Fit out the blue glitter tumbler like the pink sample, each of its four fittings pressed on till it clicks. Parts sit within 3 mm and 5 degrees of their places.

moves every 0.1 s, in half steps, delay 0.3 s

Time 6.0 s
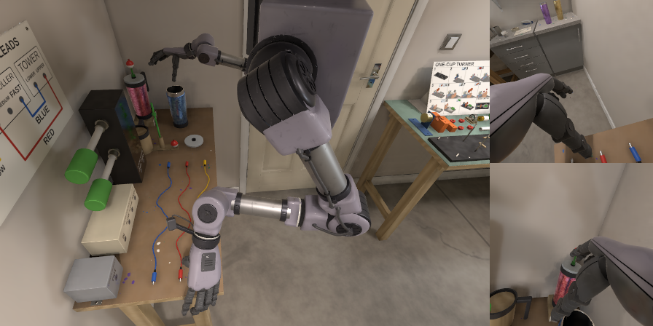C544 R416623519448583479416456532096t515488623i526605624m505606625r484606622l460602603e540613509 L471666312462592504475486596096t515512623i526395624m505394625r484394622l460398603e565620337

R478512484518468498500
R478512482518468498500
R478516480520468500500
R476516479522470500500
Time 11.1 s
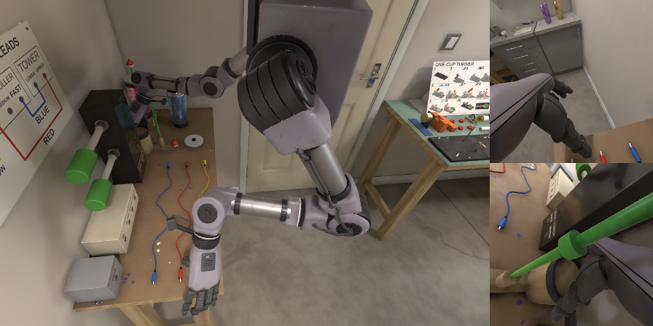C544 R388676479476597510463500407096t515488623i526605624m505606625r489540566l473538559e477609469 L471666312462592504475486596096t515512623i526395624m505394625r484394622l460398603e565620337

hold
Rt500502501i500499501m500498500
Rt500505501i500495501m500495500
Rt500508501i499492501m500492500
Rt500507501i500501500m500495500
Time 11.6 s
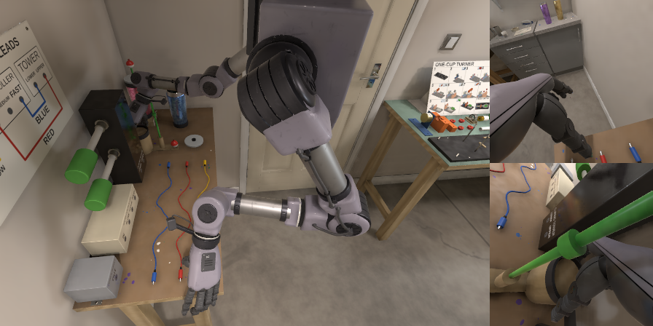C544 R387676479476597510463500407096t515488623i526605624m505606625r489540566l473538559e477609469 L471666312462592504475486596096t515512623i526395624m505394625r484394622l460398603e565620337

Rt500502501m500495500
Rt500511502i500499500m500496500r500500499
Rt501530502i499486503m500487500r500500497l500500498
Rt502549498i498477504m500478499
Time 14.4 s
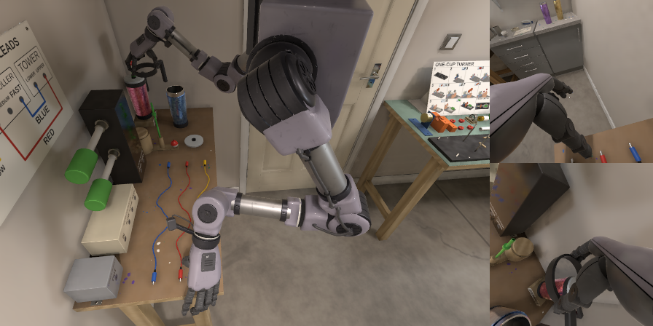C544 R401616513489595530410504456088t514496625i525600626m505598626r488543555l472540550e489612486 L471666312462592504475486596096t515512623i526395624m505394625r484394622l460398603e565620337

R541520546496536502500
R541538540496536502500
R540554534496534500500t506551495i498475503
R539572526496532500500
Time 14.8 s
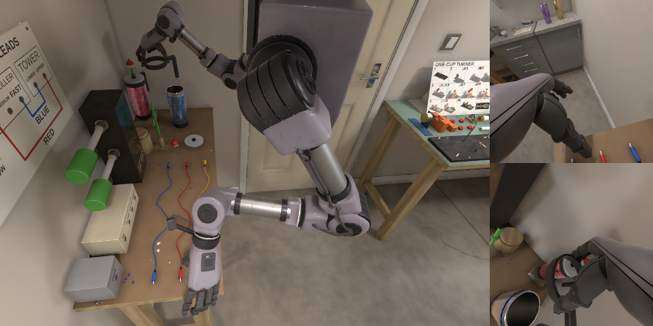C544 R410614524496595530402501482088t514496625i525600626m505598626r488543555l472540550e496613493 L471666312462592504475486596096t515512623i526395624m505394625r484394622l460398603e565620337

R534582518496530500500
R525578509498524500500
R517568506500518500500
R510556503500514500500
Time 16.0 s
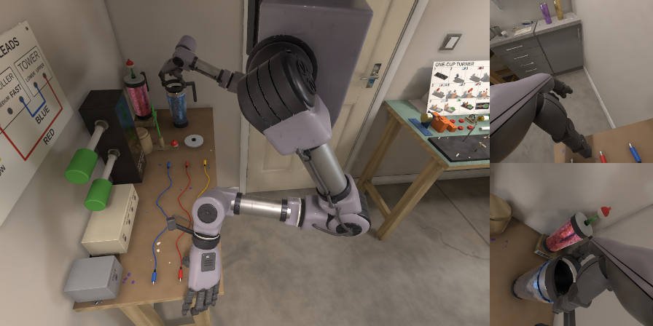C544 R422644532506596526402500522088t516496625i525599626m505598626r488543555l472540550e515623490 L471666312462592504475486596096t515512623i526395624m505394625r484394622l460398603e565620337

R500500500
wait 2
R500502500
R500506500500500502500
R500510500
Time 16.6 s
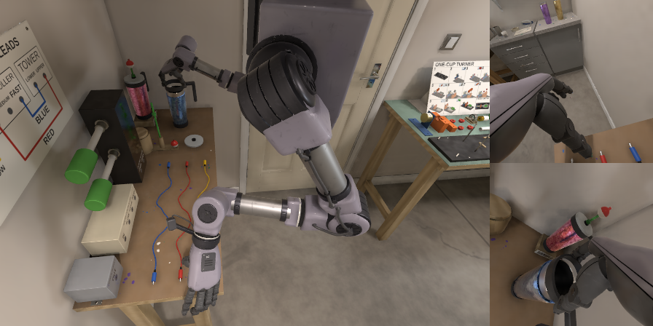C544 R422644531506596526402500522088t514496625i525599626m505598625r488543555l472540550e515624490 L471666312462592504475486596096t515512623i526395624m505394625r484394622l460398603e565620337

R500510500
R498510498502500500500
R500512498
R500512500
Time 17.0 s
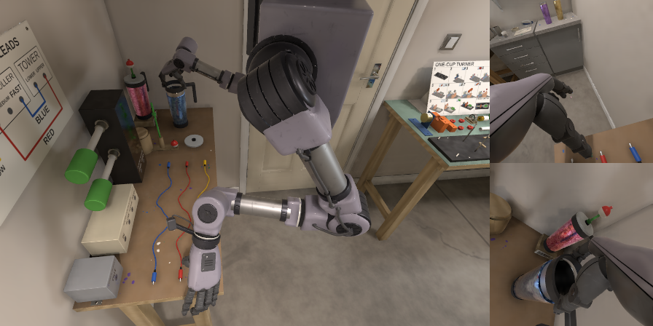C544 R422645531505596526402499522088t514496625i525599626m505598625r488543555l472540550e516624490 L471666312462592504475486596096t515512623i526395624m505394625r484394622l460398603e565620337

R500510502
R500510500
R500512500
R500510500
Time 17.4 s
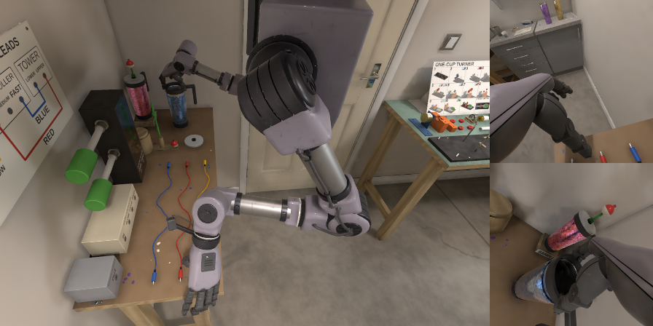C544 R422648531505596527402499522088t514496625i525599626m505598625r488543555l472540550e516625488 L471666312462592504475486596096t515512623i526395624m505394625r484394622l460398603e565620337

R500510500
R500508500
hold
hold
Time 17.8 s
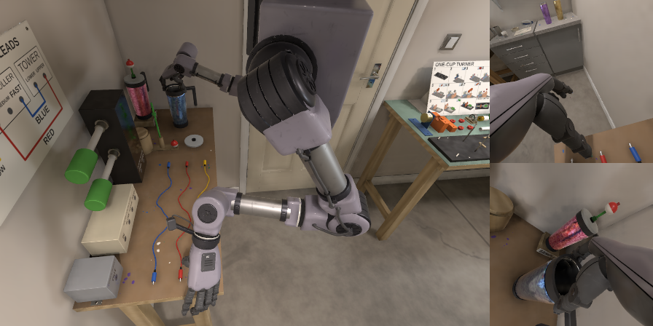C544 R422650531505596527402499522088t514496625i525599626m505598625r488543555l472540550e516625488 L471666312462592504475486596096t515512623i526395624m505394625r484394622l460398603e565620337

hold
R502508500
R504516500498500498500
R506522497
R510528497498500496500t505550495
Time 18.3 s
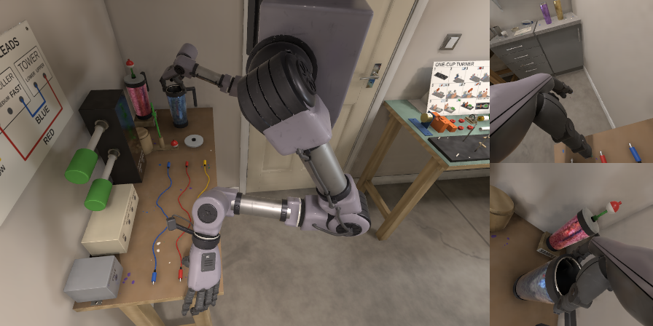C544 R422651531505596527402499522088t514496625i525599626m505598625r488543555l472540550e517625487 L471666312462592504475486596096t515512623i526395624m505394625r484394622l460398603e565620337

R512532497t504553494i498477503m500475498
R512534497
hold
hold
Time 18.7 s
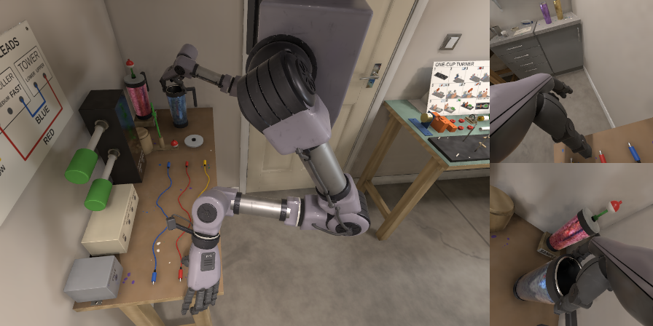C544 R422652531505596526402499522088t514496624i525599626m505598625r488543555l472540550e517625487 L471666312461592504475486596096t515512623i526395624m505394625r484394622l460398603e565620337

R508524497
R506516499500500496500
R504510500
R502504502500500498500
hold
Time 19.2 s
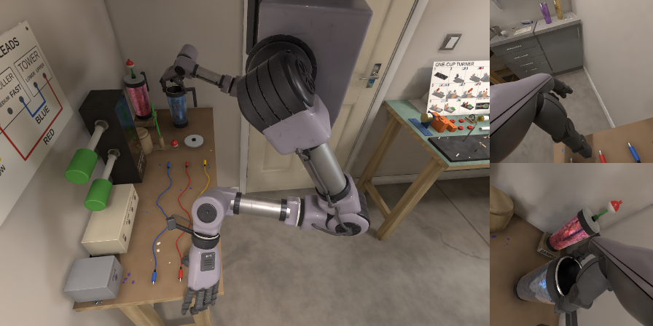C544 R422652531505596526403499522088t513497624i525600626m505599625r488543555l472540550e517625487 L471666312461592504475486596096t515512623i526395624m505394625r484394622l460398603e565620337

hold
R502504500t503540499i499482503m500480499
R502502500t501514501i500494501m500493500
Rt500499500i500501500m500501500
R500498502
R500490502t500499500
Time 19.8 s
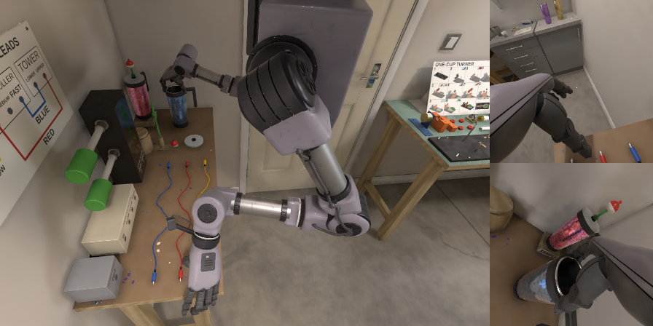C544 R422651531505596526403499522088t513496624i525600626m505599626r488543555l472540550e517625487 L471666312462592504475486596096t515512623i526395624m505394625r484394622l460398603e565620337

R502482500i500499500m500500501
R500464500t500499500m500503500
R501452494t500495499i500502499m500505500r500499503l500499502
R508460467502496502500t501494499i501506498r500499505l501498505
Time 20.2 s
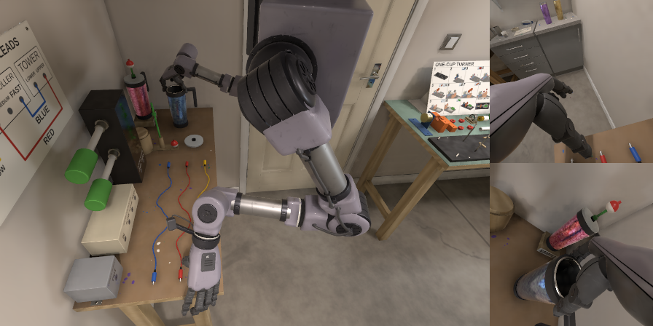C544 R422650531505596526403499522093t514493624i526601626m505601625r488543555l472540550e517625488 L471666312462592504475486596096t515512623i526395624m505394625r484394622l460398603e565620337

R519478436506492503500m500503500r500499505l501498506
R529504412513486505500r500499505l500498506
R536526406515482504500t501500500r500499505l500499504
R542550409512484503500r500499504
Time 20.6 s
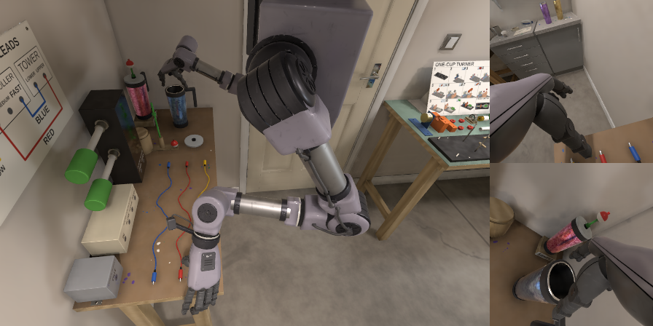C544 R423642527504596528402498520096t514488623i525600626m505605626r488542559l473539554e516625488 L471666312461592504475486596096t515512623i526395624m505394625r484394622l460398603e565620337

R545564419506490503500r500499503l500500501
R545574431496498500500r500499502l500500501
R542582443488506497500
R539588455479514494500
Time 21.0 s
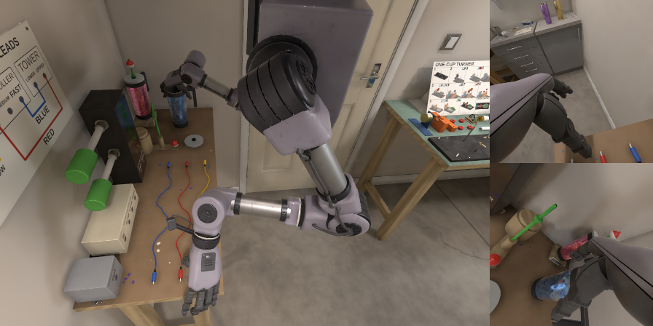C544 R431649508497593537401493509096t515488623i526602625m505606626r489541564l473537559e525633470 L471666312462592503475486596096t515512623i526395624m505394625r484394622l460398603e565621337

R536588466477516494500
R530580477481512496500
R524572483486508498500
R517556490490506499500
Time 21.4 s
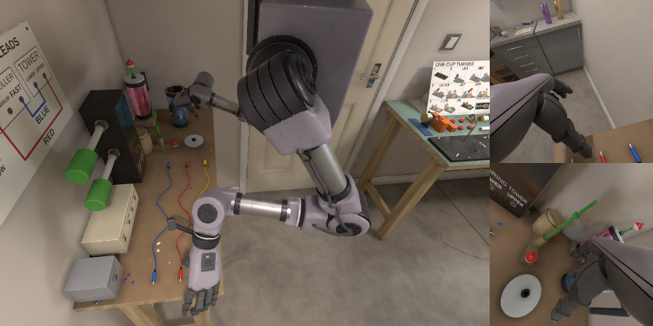C544 R440666496501596527401497516096t515488623i526602625m505606626r489540566l473537560e537636455 L471666312462592503475486596096t515512623i526395624m505394625r484394622l460398603e565620337

R510542497
R506530499
R502518500
R500508500
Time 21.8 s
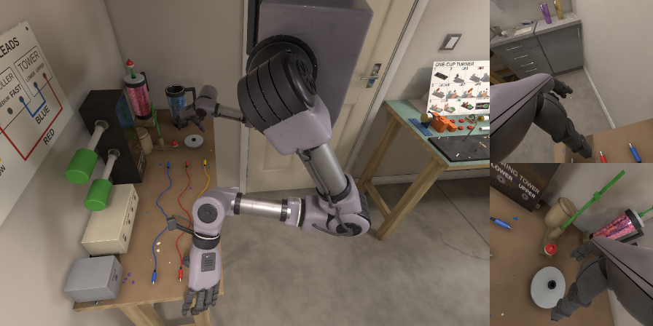C544 R444679493504598518402500522096t515488623i526602625m505606626r489540566l473537560e542635453 L471666312462592504475486596096t515512623i526395624m505394625r484394622l460398603e565620337

R500502500
hold
hold
hold
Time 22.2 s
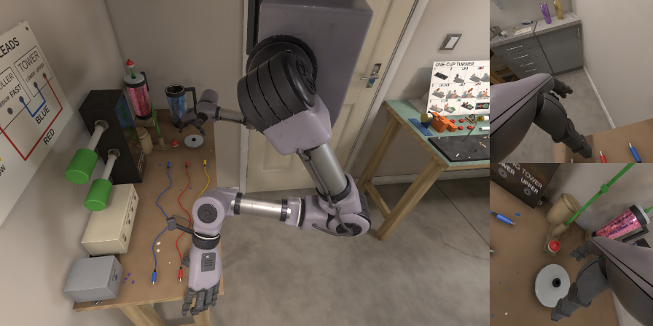C544 R445684492504598517402500522096t515488623i526603625m505606626r489540566l473537560e543635453 L471666312462592504475486596096t515512623i526395624m505394625r484394622l460398603e565620337

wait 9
R500512502498500500500
R500526502
R500536504
R502538504
R502540504
R500536504
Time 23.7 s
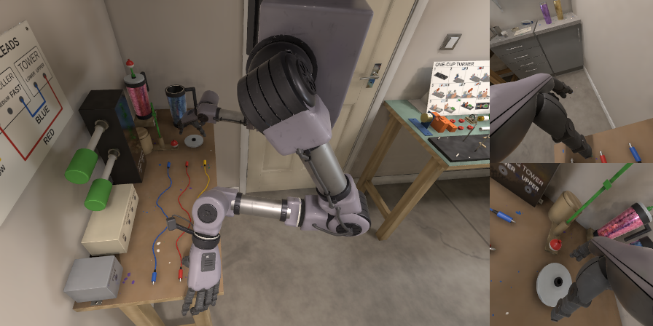C544 R445687493504599517402500522096t515488623i526603625m505606626r489540566l473537560e543635454 L471666312462592504475486596096t515512623i526395624m505394625r484394622l460398603e565620337

R500526502
R500516502
hold
hold
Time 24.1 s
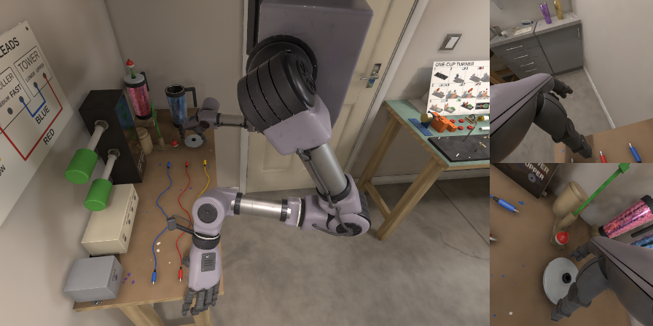C544 R445694493504599516402500522096t515488623i526603625m505606626r489540566l473537560e542635454 L471666312462592504475486596096t515512623i526395624m505394625r484394622l460398603e565620337

R500500500
Ri500502499
hold
hold
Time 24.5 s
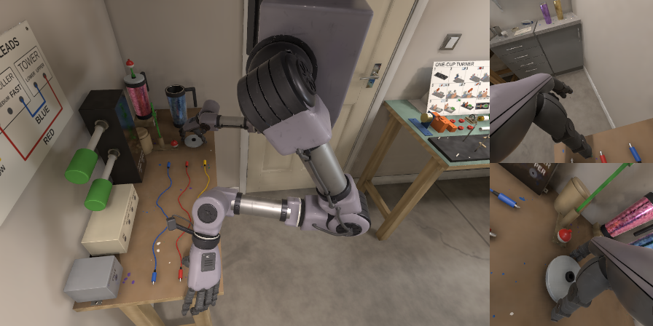C544 R445697494504599517402500522096t515488623i526603625m505606626r489540566l473537560e542635454 L471666312462592504475486596096t515512623i526395624m505394625r484394622l460398603e565620337

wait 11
Rt500506502i500501500m500499500
Rt500509502i500498500m500495500
Rt500508501i499494500m500492500
Ri500497500m500490500
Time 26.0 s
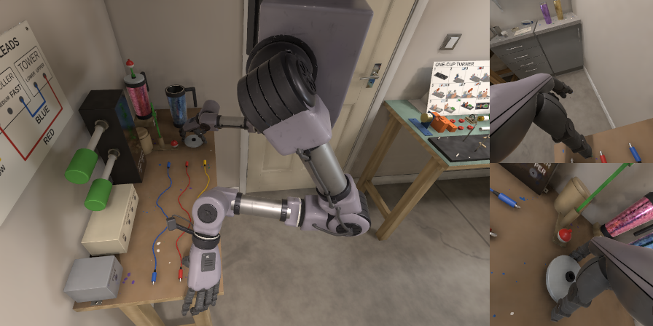C544 R445697494504599517402500522096t515488623i525601626m505606626r489540566l473537560e542635454 L471666312462592504475486596096t515512623i526395624m505394625r484394622l460398603e565620337

Rt500498500i500502500m500496500
Rm500501500
Rt500520502i499491501m500493500r500500499l500500499
Rt501540499i498479502m500483499r500500497l500500497
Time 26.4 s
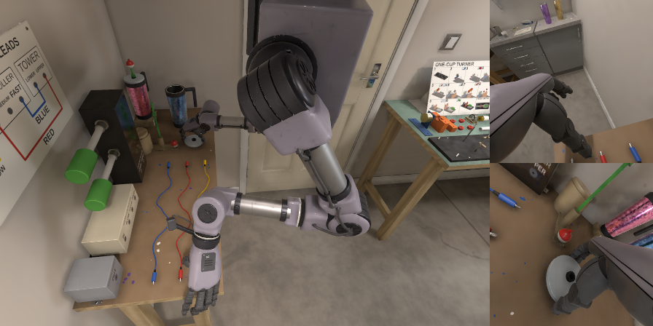C544 R445697494504599517402500522088t515495624i525598626m505598626r489540566l473537560e542635454 L471666312462592504475486596096t515512623i526395624m505394625r484394622l460398603e565620337

Rt503554493i498473500m500474497
Rt503551493m500473497r500500497
Rt504550493i498474501r500500497l500500498
R500492500l500500498
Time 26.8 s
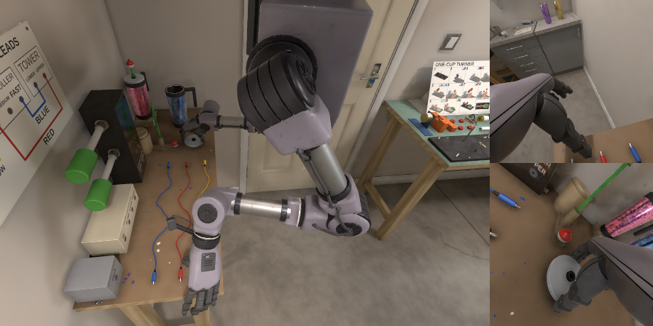C544 R445697494504599517402500522084t514499625i525598626m505598626r489540564l473537558e542635454 L471666312462592504475486596096t515512623i526395624m505394625r484394622l460398603e565620337

R500482500t505549493i498474501r500500497l500500498
R498466500l500500498
R498452500500502498500r500501497l500501498
R496434502
R492420505500502500500
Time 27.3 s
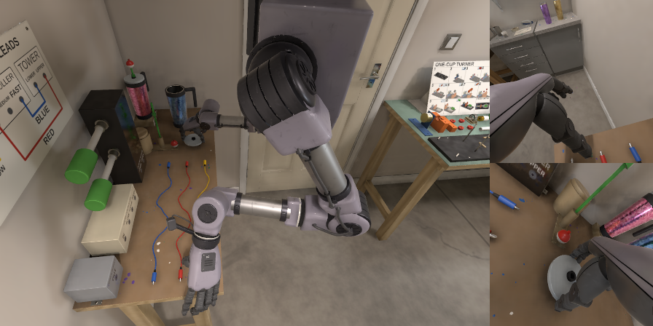C544 R445696494504599517402500522083t514500625i525597626m505598626r489540561l473537555e542635454 L471666312462592504475486596096t515512623i526395624m505394625r484394622l460398603e565620337

R485406512500504500500t505549493r500501498l500501498
R479400514500504500500
R474396521502504500500
R473398527
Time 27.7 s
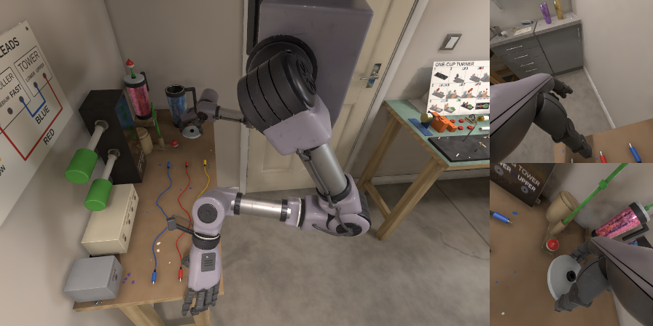C544 R444682494504599517403500523083t514500625i525597626m505598626r488541558l473538553e542635455 L471666312462592504475486596096t515512623i526395624m505394625r484394622l460398603e565620337

R470400536500504500500
R467406544500506500500
R462414555500506500500
R459424565500508500500
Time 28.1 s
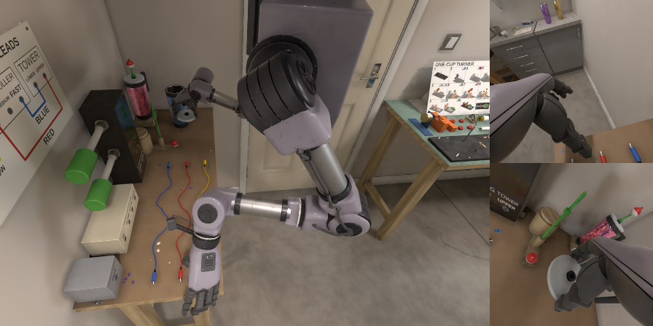C544 R440660498504598517403500526083t514500625i525597626m505598626r488542556l472539551e535635461 L471666312462592504475486596096t515512623i526395624m505394625r484394622l460398603e565620337

R456440577500510498500
R457458583500510498500
R462480579500510500500
R471498568500508502500
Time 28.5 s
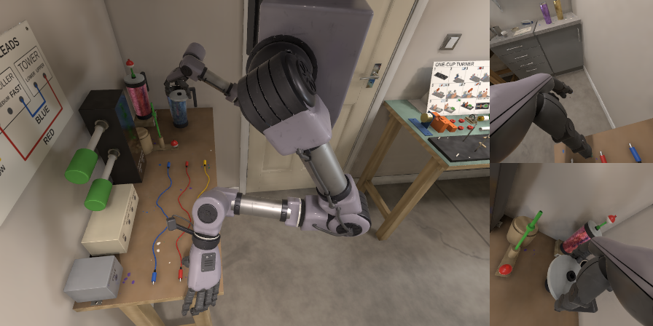C544 R432642510505598517405499530083t514500625i525597626m505598626r488542556l472539551e522631476 L471666312461592504475486596096t515512623i526395624m505394625r484394622l460398603e565620337

R479512551500506502500
R486516536
R492516517
R497512508
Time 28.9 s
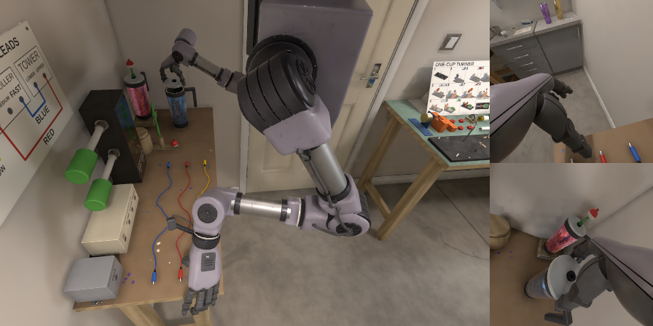C544 R424637526507598516407501537083t514500625i525597626m505598626r488542556l472539551e514624489 L471666312461592504475486596096t515512623i526395624m505394625r484394622l460398603e565620337

R498506504t506549493i498473501r500501500l500501500
R500504500
hold
hold
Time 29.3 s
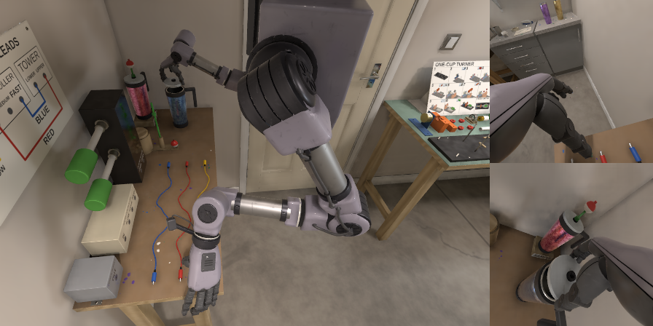C544 R422639531507599516408500538083t514500625i525597626m505598626r488542556l472539551e513622491 L471666312462592504475486596096t515512623i526395624m505394625r484394622l460398603e565620337

hold
R500502500
R500506500502502500500
R500510500t503549493i498473501
R500512498502500500500
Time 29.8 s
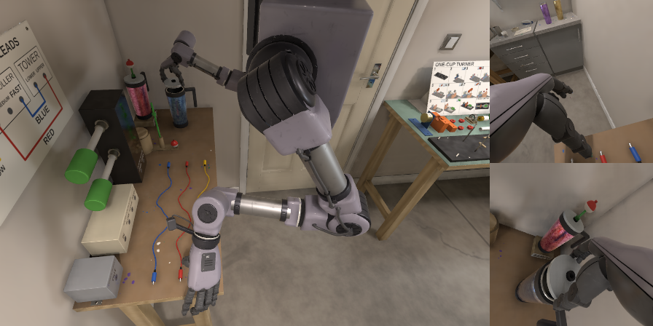C544 R422640531506598516408500538083t516499625i525597626m505598626r488543556l472540551e513622491 L471666312462592504475486596096t515512623i526395624m505394625r484394622l460398603e565620337

R500510500
R500510500502500502500
R500512500
R502512498t502549493i498473501
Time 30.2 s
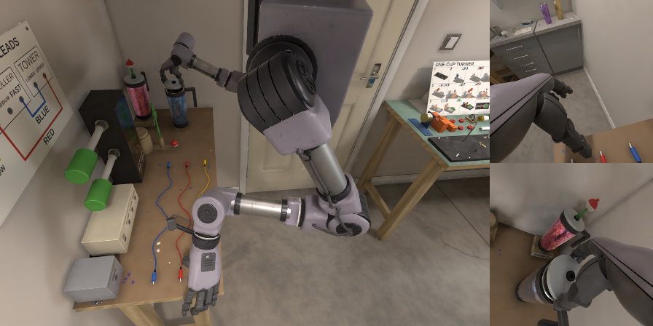C544 R422642531507598517408499539083t516499625i525597626m505598626r488543556l472540551e513623490 L471666312462592504475486596096t515512623i526395624m505394625r484394622l460398603e565620337

R500510500
R500510500
R500512500
R500512500
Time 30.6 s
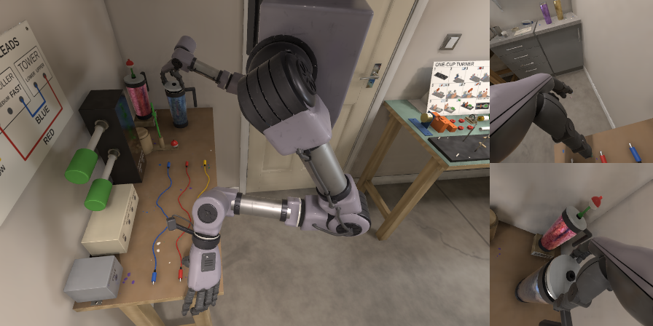C544 R422644531506598518408499539083t516499625i525597626m505598626r488543556l472540551e514624489 L471666312462592504475486596096t515512623i526395624m505394625r484394622l460398603e565620337

R500508500
R500504500
hold
hold
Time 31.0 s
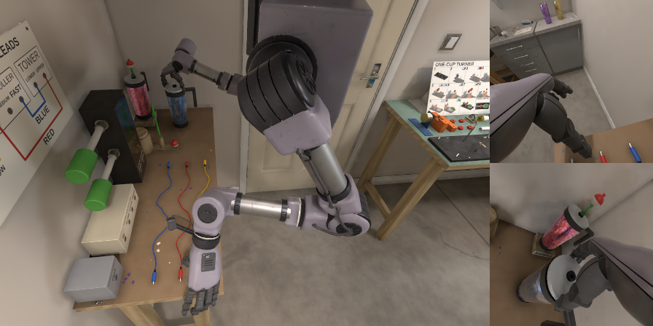C544 R422647531506598518408498539083t515499625i525597626m505598626r488543556l472540551e515624488 L471666312462592504475486596096t515512623i526395624m505394625r484394622l460398603e565620337

hold
R502506500500500498500
R504514498
R506520497
R508526497498500496500
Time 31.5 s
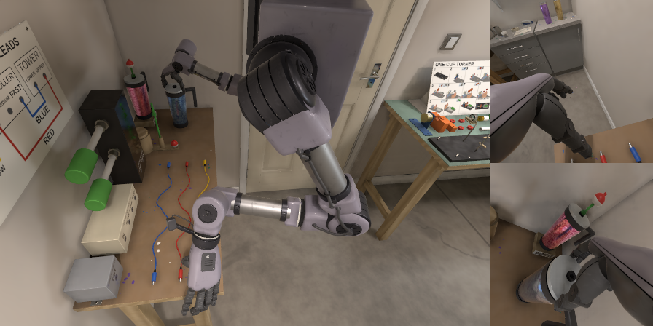C544 R422647531506598518408498539083t515499625i525597626m505598626r488543556l472540551e515624488 L471666312462592504475486596096t515512623i526395624m505394625r484394622l460398603e565620337

R510530495
R510530495t504550493i498474501m500475497
hold
hold
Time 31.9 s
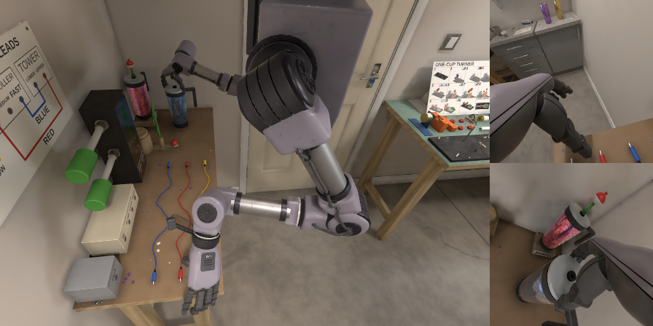C544 R422648531506598519408498539083t514499625i525597626m505598625r488543556l472540551e515625487 L471666312461592504475486596096t515512623i526395624m505394625r484394622l460398603e565620337

R508522497
R506514497498498498500
R504508500
R502504500500500498500
R502502500
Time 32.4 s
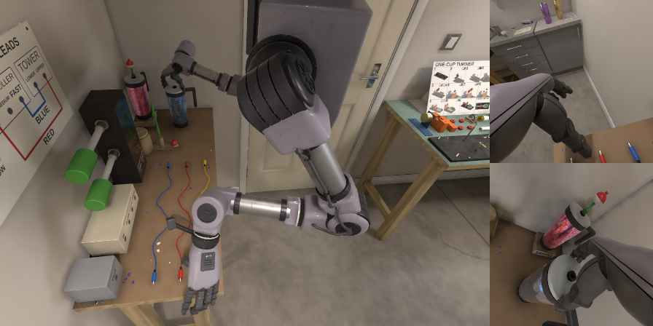C544 R422648531506598518408499539083t513499625i525597626m505598625r488543556l472540551e515625487 L471666312461592504475486596096t515512623i526395624m505394625r484394622l460398603e565620337

hold
R502504500500498500500
hold
hold
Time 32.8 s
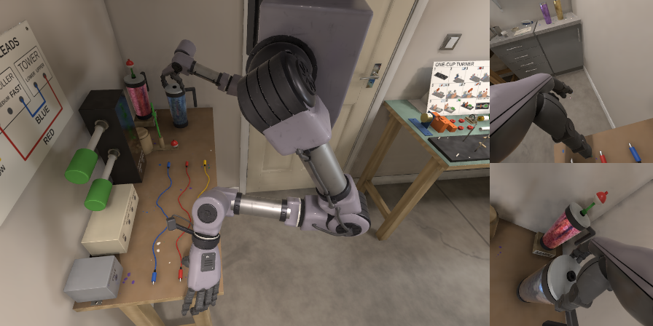C544 R422648531507598518408499539083t514500625i525597626m505598625r488543556l472540551e514625487 L471666312462592504475486596096t515512623i526395624m505394625r484394622l460398603e565621337

R502502500t502538498i499481502m500481499
Rt501513501i500494501m500493500
R502500500t500499500i500501500m500501500
R502498500
R500492500
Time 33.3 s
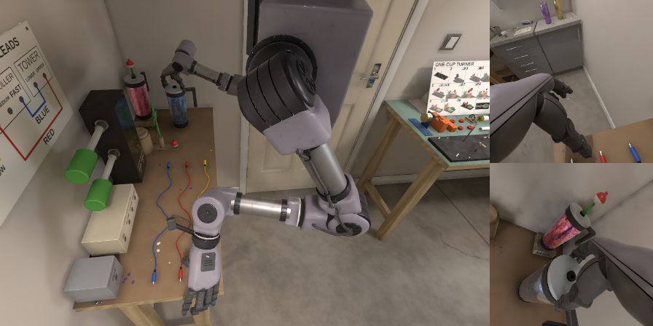C544 R422648531506598518408499539083t514499625i525597626m505598625r488543556l472540551e515624488 L471666312461592504475486596096t515512623i526395624m505394625r484394622l460398603e565620337

R500482500t500500501i500500501m500501500
R498466500t500498500i500502500m500502500
R497454494498498500500t500493499i501505499m500506500r500499503l500499502
R491450473496490500500t501493498r500499505l500498505
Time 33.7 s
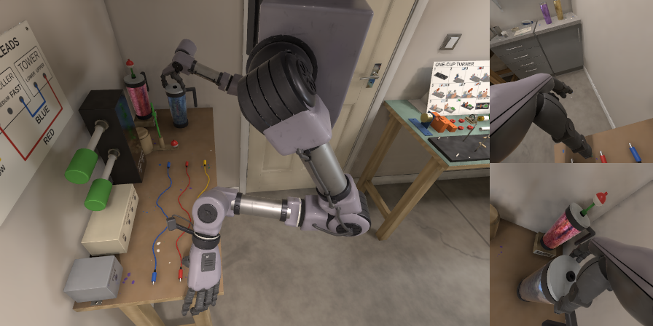C544 R423647531507598518408499538088t514497625i525600626m505600625r488543556l472540551e515624488 L471666312462592504475486596096t515512623i526395624m505394625r484394622l460398603e565620337

R486452447496484498500t501494498r500499505l501498506
R480458424498482496500t501496499r500499505l500499505
R474462408497480494500r500499505l500500503
R473470402492482497500r500499504l500500502
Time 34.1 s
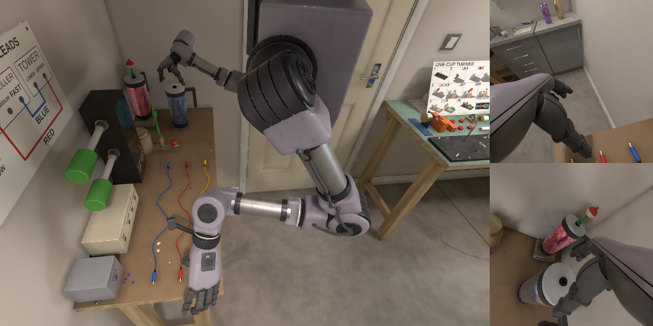C544 R422639529506598517407499535096t514492624i526603625m505605625r488542559l473539553e512623489 L471666312462592504475486596096t515512623i526395624m505394625r484394622l460398603e565620337

R475482404486482500500
R476492406482484502500r500499501
R476500408478484504500
R481508422478488504500
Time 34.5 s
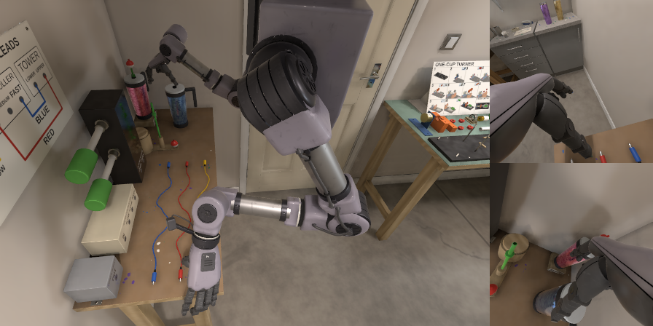C544 R416630508505599514402502521096t515488623i526605625m505606625r489541565l473538559e502624477 L471666312462592503475486596096t515512623i526395624m505394625r484394622l460398603e565620337

R487516435480490504500
R489520453486492504500
R492520467490492503500
R496518480
